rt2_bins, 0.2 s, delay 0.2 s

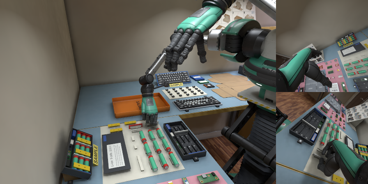R 451 -301 18, -4 -10 -99, 31 94 -11, 4, tips 17 33 107, 18 61 108, 7 44 74, -10 40 66, -21 39 60. L 519 -9 408, 0 0 -100, -100 0 0, 96, tips 15 12 123, 21 -106 124, 4 -106 125, -13 -107 122, -28 -104 102. Base. Camera 833 347 531, -39 -82 -41, -90 44 -3

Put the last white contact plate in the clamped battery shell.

0 128 128 128 128 128 128 248 128 130 128 128 126 128 128 128 128 128 128 128 128 128 128 128 128 128 128 128 128 0 128 128 128 128 128 128 128 128 128 128 128 128 128 128 128 128 128 128
